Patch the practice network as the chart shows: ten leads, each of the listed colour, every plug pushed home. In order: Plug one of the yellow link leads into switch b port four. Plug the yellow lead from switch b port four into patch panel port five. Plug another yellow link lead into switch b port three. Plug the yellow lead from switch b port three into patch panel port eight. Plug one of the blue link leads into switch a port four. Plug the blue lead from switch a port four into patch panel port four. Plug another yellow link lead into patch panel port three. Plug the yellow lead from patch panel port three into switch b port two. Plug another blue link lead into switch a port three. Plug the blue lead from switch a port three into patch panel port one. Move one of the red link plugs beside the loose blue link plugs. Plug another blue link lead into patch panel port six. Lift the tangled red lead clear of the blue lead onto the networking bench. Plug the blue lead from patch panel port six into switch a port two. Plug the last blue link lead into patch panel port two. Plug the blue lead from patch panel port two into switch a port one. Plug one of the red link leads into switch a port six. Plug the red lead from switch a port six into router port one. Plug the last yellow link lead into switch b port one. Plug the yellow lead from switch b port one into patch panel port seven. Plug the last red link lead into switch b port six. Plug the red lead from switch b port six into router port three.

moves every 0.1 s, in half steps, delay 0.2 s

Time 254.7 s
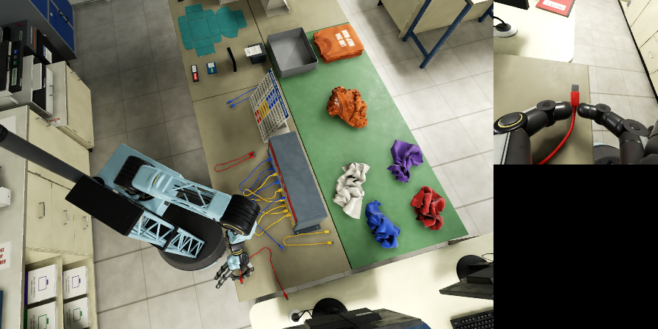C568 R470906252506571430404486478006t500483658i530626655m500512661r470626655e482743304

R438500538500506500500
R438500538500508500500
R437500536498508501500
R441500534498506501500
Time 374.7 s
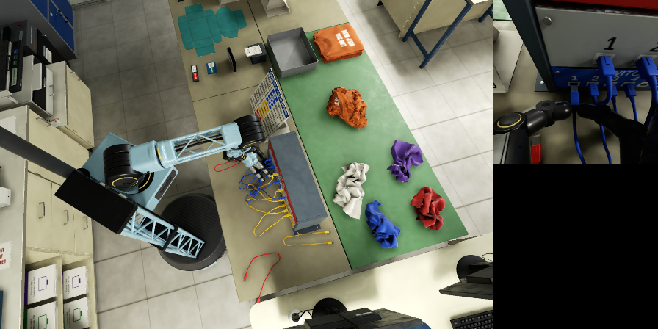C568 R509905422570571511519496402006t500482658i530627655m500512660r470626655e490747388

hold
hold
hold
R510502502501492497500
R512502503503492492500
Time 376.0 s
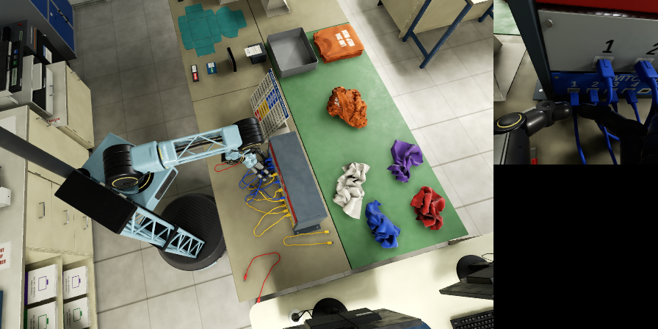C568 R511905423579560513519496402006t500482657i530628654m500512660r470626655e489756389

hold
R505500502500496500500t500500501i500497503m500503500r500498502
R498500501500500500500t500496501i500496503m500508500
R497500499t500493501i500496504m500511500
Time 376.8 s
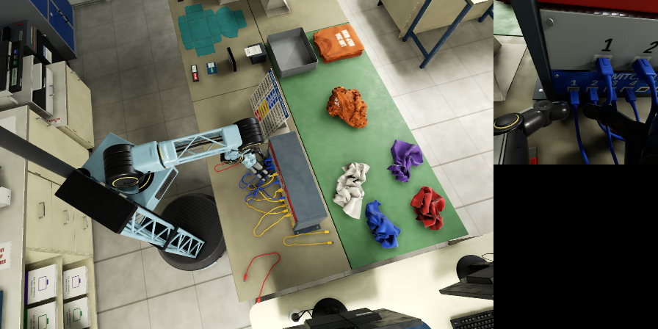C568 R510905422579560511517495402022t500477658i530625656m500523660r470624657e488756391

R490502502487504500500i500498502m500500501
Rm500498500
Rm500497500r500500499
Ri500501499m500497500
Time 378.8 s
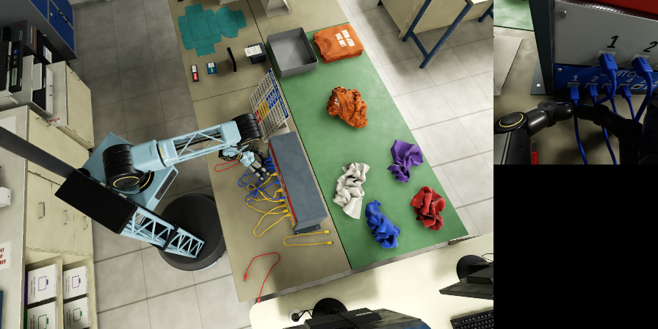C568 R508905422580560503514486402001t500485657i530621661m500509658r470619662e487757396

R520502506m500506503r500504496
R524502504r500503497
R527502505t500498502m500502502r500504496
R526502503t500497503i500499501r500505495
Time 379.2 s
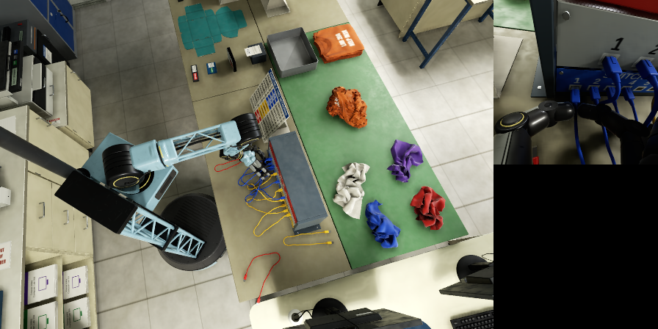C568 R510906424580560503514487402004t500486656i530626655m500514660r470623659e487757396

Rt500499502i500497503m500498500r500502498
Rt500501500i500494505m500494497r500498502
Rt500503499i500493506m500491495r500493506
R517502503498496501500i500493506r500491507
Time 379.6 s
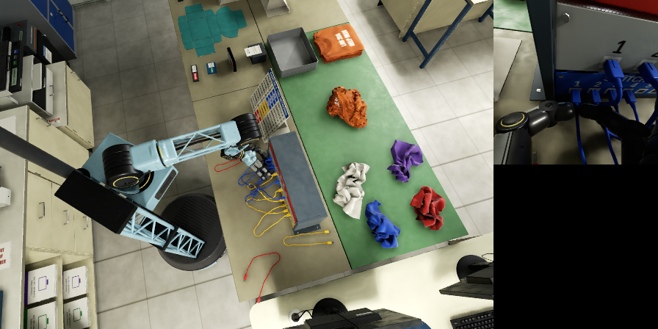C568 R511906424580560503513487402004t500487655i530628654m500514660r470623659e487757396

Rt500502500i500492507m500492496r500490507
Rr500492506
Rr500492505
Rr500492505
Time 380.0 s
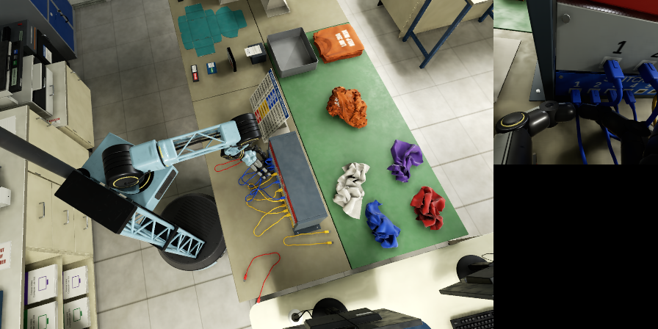C568 R512906424580559502513486402002t500488655i530626655m500513659r470615665e486757396

Rr500492505
Rr500492505
Rr500492505
hold
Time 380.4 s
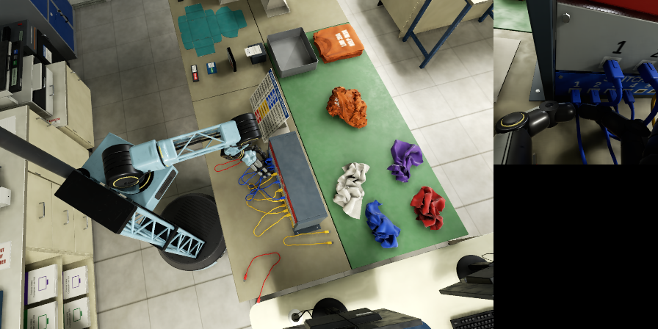C568 R512906424581559502512486402002t500488655i530625656m500513659r470608669e486757396

Ri500493506
hold
R512500503m500493497r500496502
R505500502501496502500t500499501i500495505m500497498r500503498
R498500501501498502500t500493502i500498502m500503500r500513491
R498500501t500490503i500500501m500507501r500515489
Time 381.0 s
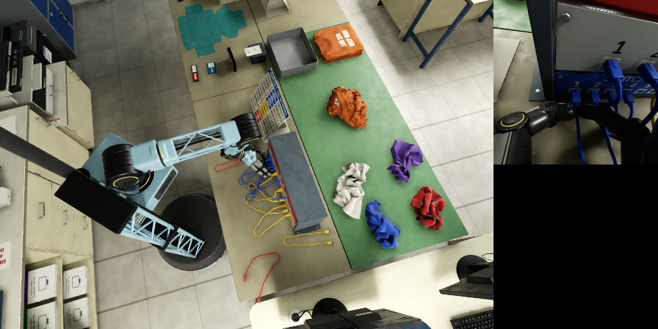C568 R511906424581559501512486402002t500487655i530625656m500513659r470605672e486757396

R496498500m500509501r500515488
R485492496m500508501r500512490
R470484492m500505501r500506495
R448474489t500499500m500503501
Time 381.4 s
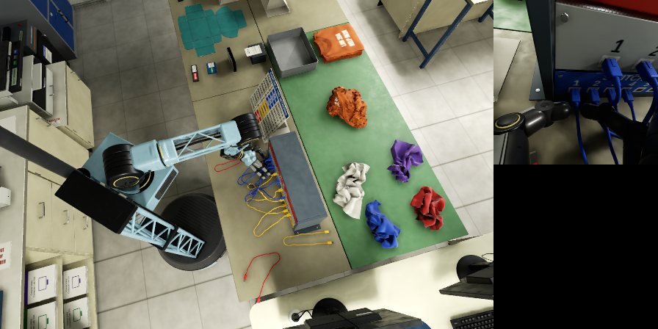C568 R510906423580560502512486402017t500479658i530625657m500520660r470621660e487757396

R432464488r500499501
R421454493498494501500m500499500
R423454505497488504500m500498500
R435472526494480507500
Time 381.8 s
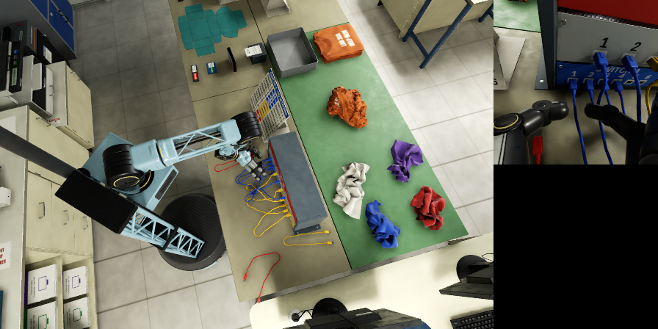C568 R501901421580560503513486402022t500477658i530623658m500523660r470625656e487754397

R447496543492474511500m500498500
R456512552490470511500
R459520548490470511500
R467532538493474508500
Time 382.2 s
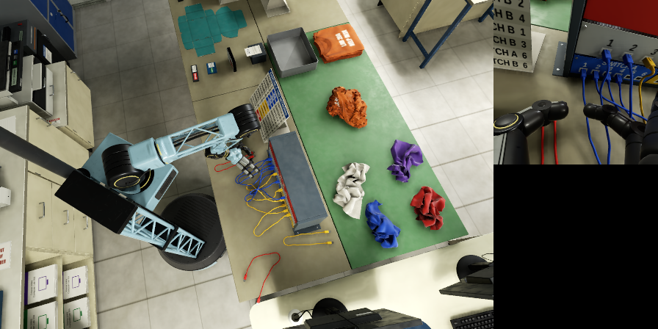C568 R488895426576564511527484405021t500477658i530623658m500521660r470625657e485748402

R479538525494482507500
R488528512
hold
hold
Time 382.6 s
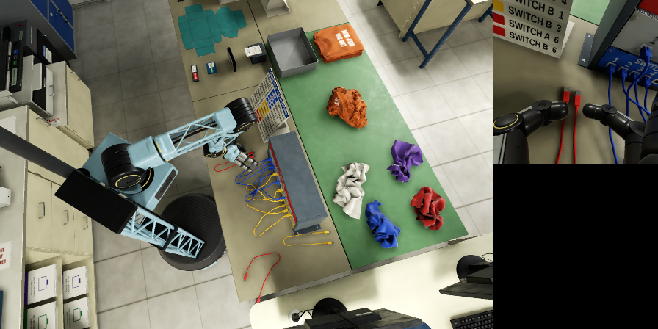C568 R481901434570569520544481412020t500477658i530623658m500520660r470625657e481750409

hold
R513516509
R524530518
R524540518500502500500
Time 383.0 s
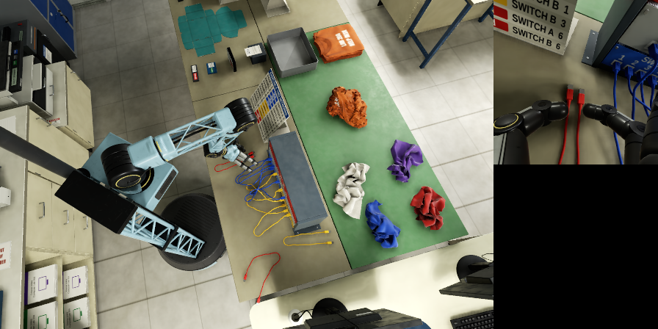C568 R480903435569570520545481413020t500477658i530623658m500520660r470625657e481751409

R517540512
R508534507
R504524503
R501512502
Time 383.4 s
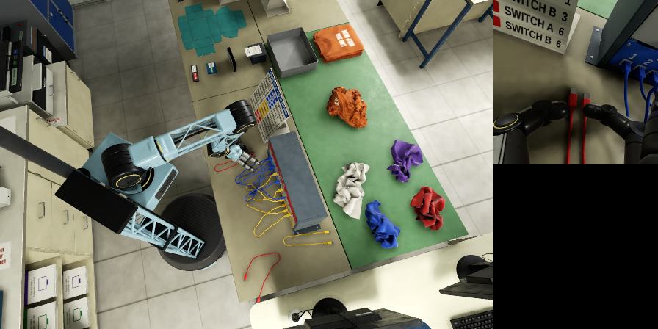C568 R485911438569570519544481412020t500477658i530623658m500520660r470625657e480757410

hold
Rr500499501
hold
Rm500501501
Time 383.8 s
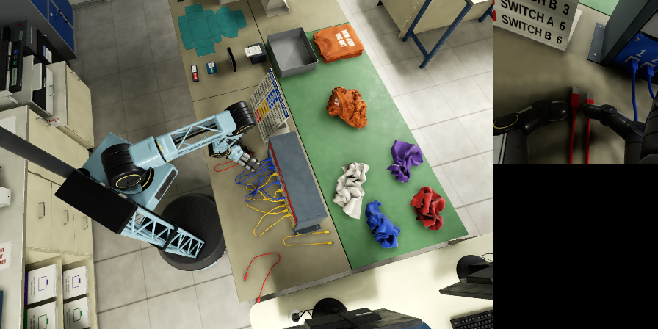C568 R485913438569570519544480412019t500477658i530623658m500520660r470625656e480759410

Rt500502500m500499501
Rt500505500m500496501
hold
Rt500504500m500496501
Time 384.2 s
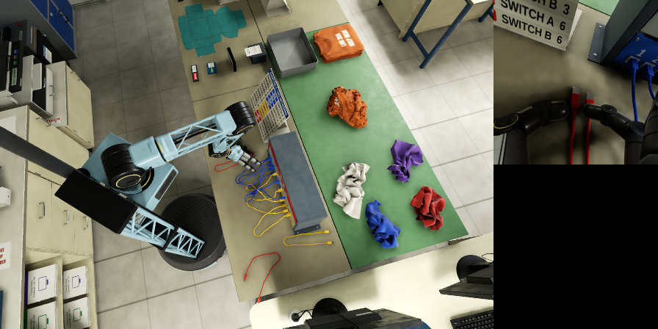C568 R485913438569570519544480412019t500477658i530623658m500520660r470625657e480758410

Rt500504500m500495500
Rm500495500
Rt500504500m500495500
Rt500504500m500496501
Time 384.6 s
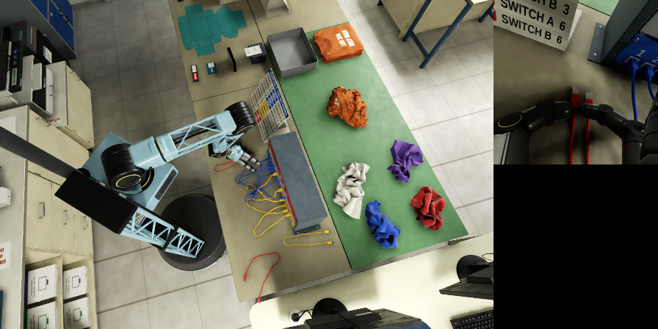C568 R485913438569570519544480412008t500483658i530623658m500514660r470625657e480758410

Rt500504500m500496501
Rt500503498i500501499m500496498
Rt500504497i500499501m500495497r500498502
Ri500498501m500494497r500497503
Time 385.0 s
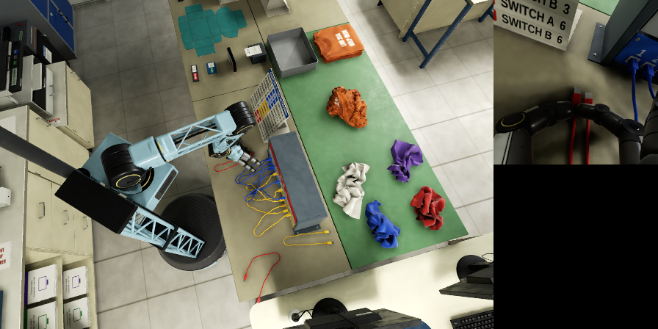C568 R485913438569570519544480412002t500485659i530623658m500510660r470625657e480758410

Ri500498501r500496503
Ri500499501m500496499
R498502501i500496503m500497499r500497502
R494498510500498500500t500503499i500495504m500496499r500494504
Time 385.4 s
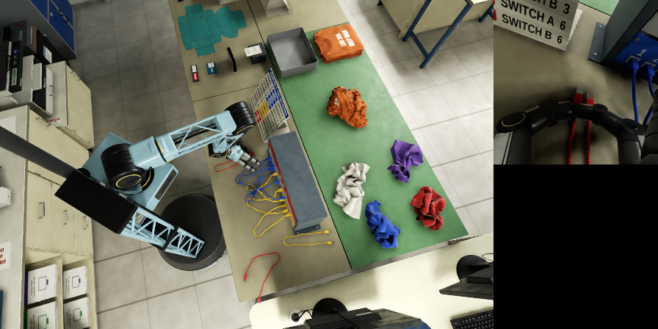C568 R485913438569570519544480412000t500487657i530621660m500507658r470622660e480759410

R489496519500494500500t500504498i500496503r500494505
R484494532502488499500t500505498i500496503m500495498r500495504
R479496539503486501500m500494497r500496504
R475496545501484502500t500505497i500496503m500493496r500495504
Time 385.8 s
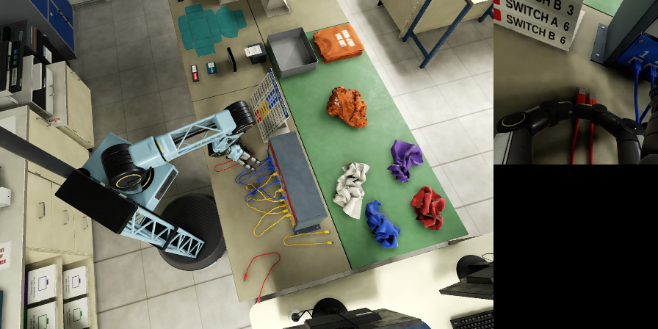C568 R484912441569570521547480414000t500487657i530617663m500507658r470618662e479758413

R474498548501482502500t500506497i500497502m500492496
R474502548500482500500i500497502m500491496r500499501
R478504542502484499500t500507496m500491495r500498502
R483504535502488499500i500498501m500490494r500498501
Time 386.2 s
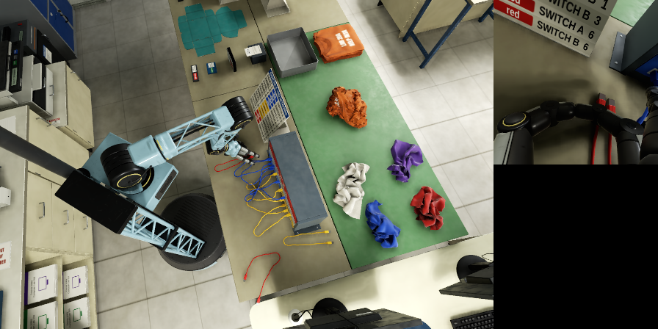C568 R479912450565570529557480420000t500488657i530612667m500506658r470615665e476757418

R489504523501492502500t500508496i500498501m500489494r500499500
R493504514i500497502m500488494r500499500
R496502506500498500500t500508495m500488493r500495503
R498500501t500509495i500498502m500487493r500492505
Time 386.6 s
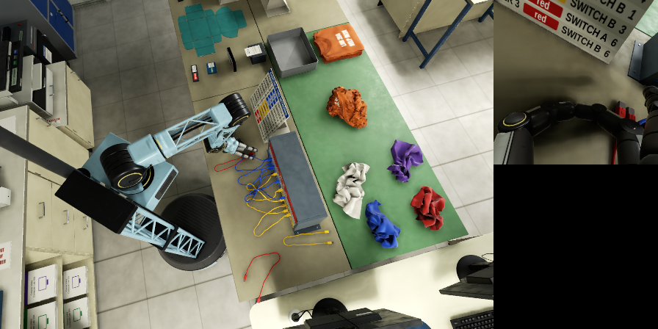C568 R475913456563570534563481425000t500489657i530610668m500506658r470615665e474758421

Ri500498501m500486492
Rt500510494i500497501m500485491r500493504
Rt500509494i500499500m500486491r500496502
Rt500503497i500506496m500494496r500502499
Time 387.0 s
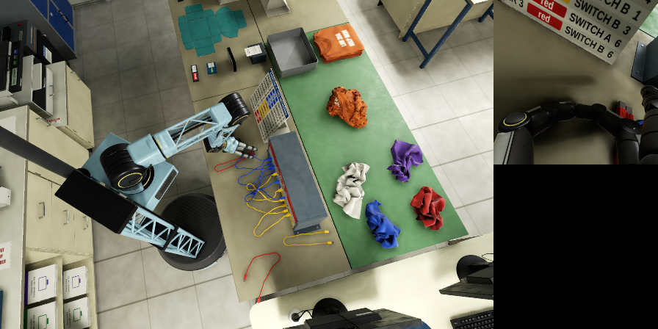C568 R475913457563570534563480425000t500489657i530607670m500506659r470609668e474758421

Rt500494499i500513492m500507500r500512492
Rt500489501i500514490m500514502r500516489
Rt500490501i500512490r500513490
Ri500506495r500509493
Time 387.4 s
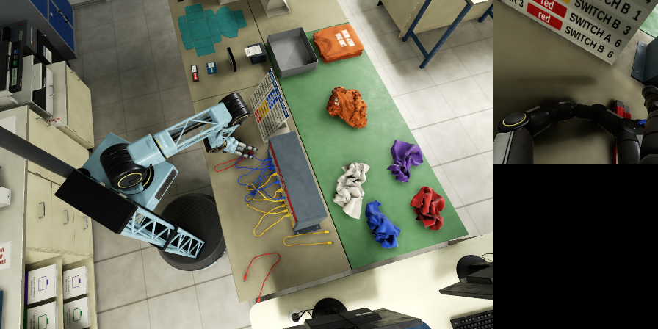C568 R475913457563570534563480425000t500486657i530616665m500509658r470615665e474758421

Ri500505496m500504500r500504496
Ri500505496r500502498
Ri500504497r500501499
hold
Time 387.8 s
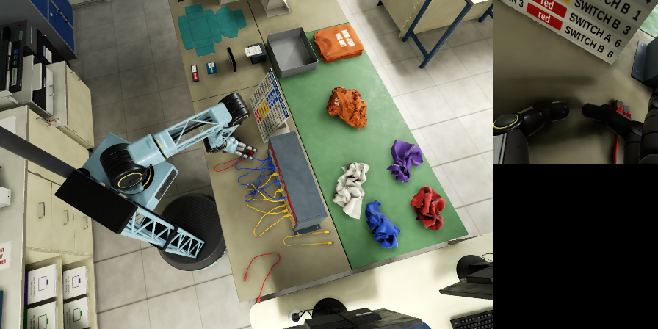C568 R475913457563570534563480425019t500478658i530622659m500520660r470626656e474758421

Rr500499500
R500498500r500499501
hold
R500496500
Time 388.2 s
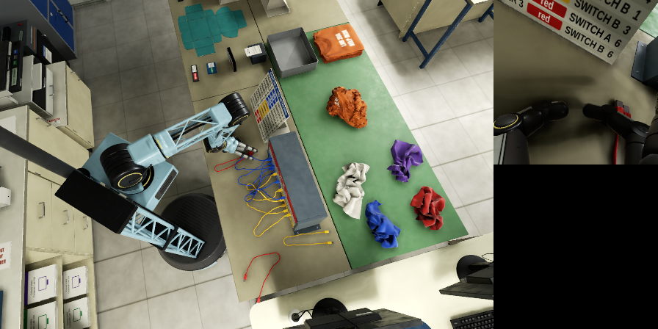C568 R475913457563570534563480425020t500477658i530624657m500521660r470625656e474758421

R500490500r500499501
R502476499
R503464492500502500500
R507462472501512502500
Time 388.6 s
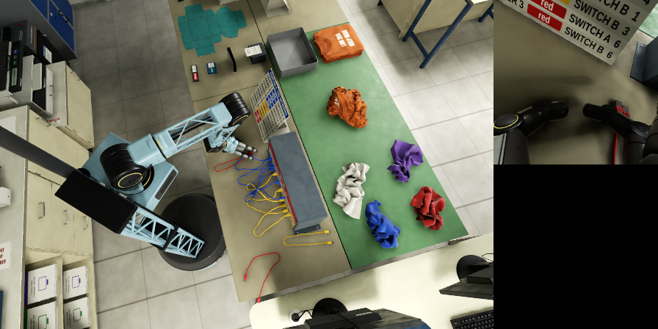C568 R475911457563570534563480425020t500477658i530625657m500521660r470625657e474756421

R511466453503524501500
R516478435502532499500
R517490428500534500500
R516496426500536500500e525510455
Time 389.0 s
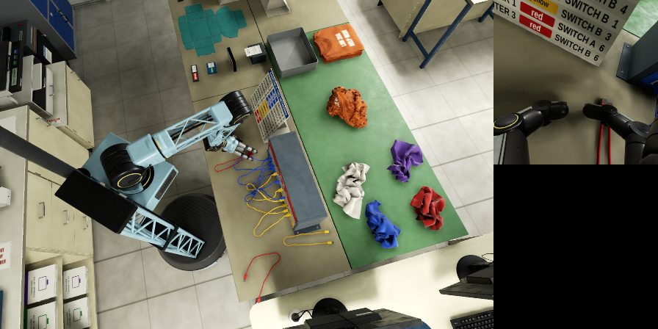C568 R477904450566570528554482418020t500477658i530625657m500521660r470625657e477751416

R515496429500534500500e522514457
R514498436500530500500
R511496453500524500500
R506500475
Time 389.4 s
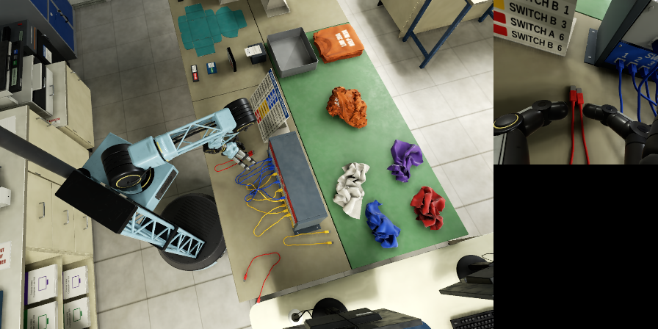C568 R480903435570570512533482407020t500477658i530625657m500521660r470625657e482753407

hold
R500500500
hold
hold
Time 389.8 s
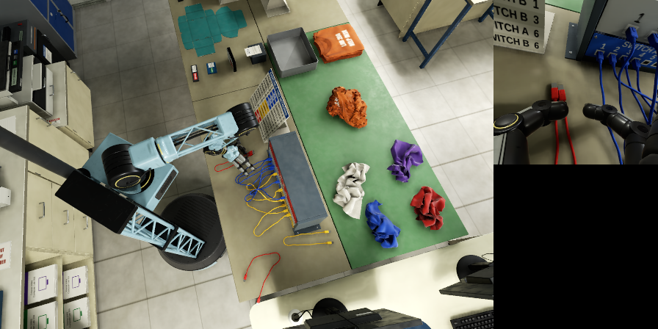C568 R481903430571570507526483405020t500477658i530625657m500521660r470625657e483753405

R486492498500518500500
R468484497500536500500
R451478499498550501500
R445478497498558501500
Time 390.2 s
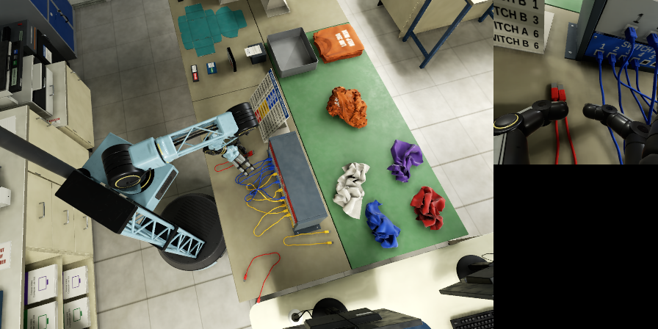C568 R479902430571570501519483403020t500477658i530625657m500521660r470625657e483754406

R445482495499564503500
R447488492499566503500
R454496491499566503500e505542478
R457506489501566502500
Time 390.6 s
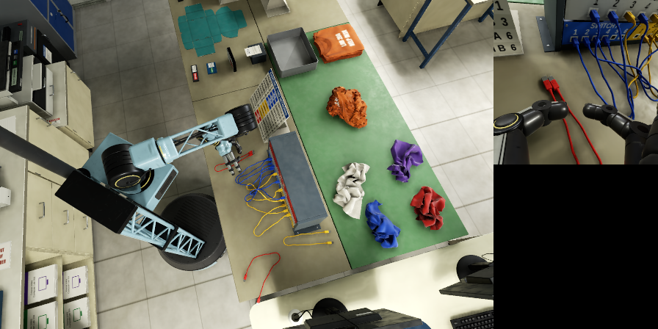C568 R468898428565571473479483404020t500477658i530625657m500521660r470625657e482758406

R462512485502566504500
R462514485502566504500
R465514486502566504500e507548455
R465516486502564504500e508548447
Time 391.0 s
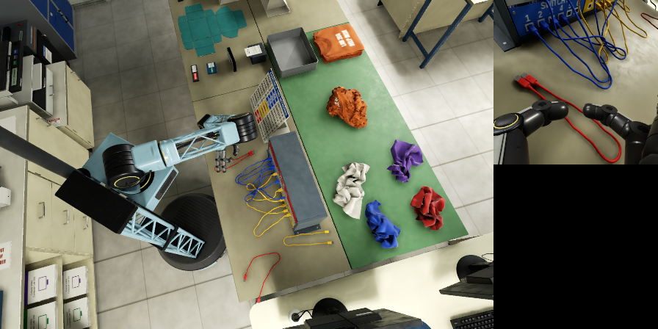C568 R459899425544573448439483423020t500477658i530625657m500521660r470625657e483768400

R466520485504562503500e508546443
R468522484503558501500e506546446
R477530484503546501500e504536456
R485534487501530502500e500520480
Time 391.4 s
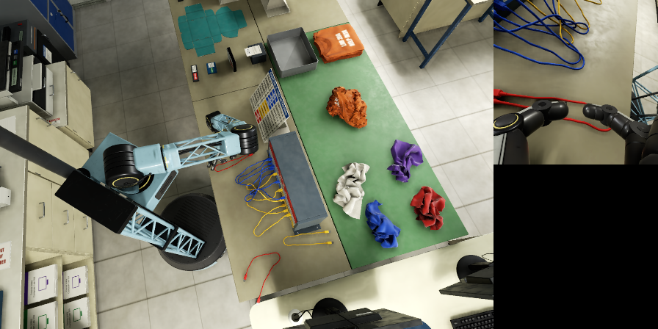C568 R452903422517575436411483457020t500477658i530625657m500521660r470625657e485777389

R494524492501514502500e499506498
Re501496502
hold
hold
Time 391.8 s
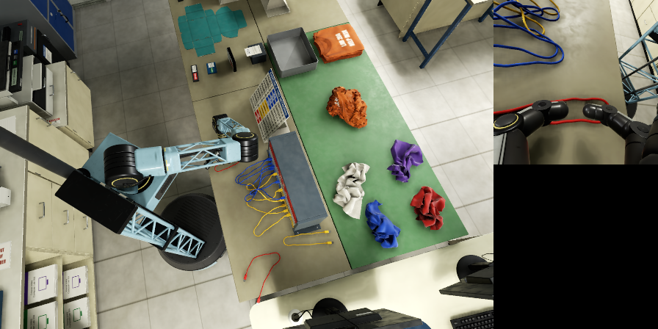C568 R449908419504575434405482474020t500477658i530625657m500521660r470625657e485780387

R499514498
R499526498e494502516
R498530496e492498526
R499524498e494492525
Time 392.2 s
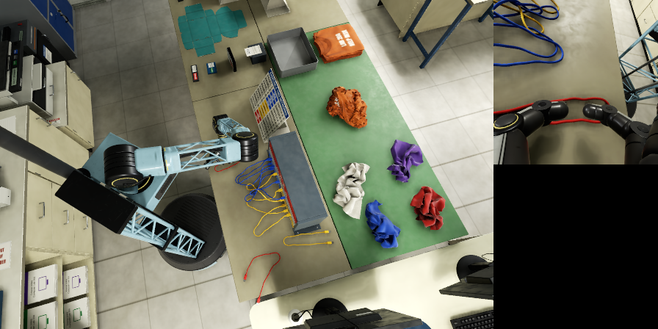C568 R448910419504576435405482474020t500477658i530625657m500521660r470625657e484781388

R499514498e497496512
hold
hold
hold
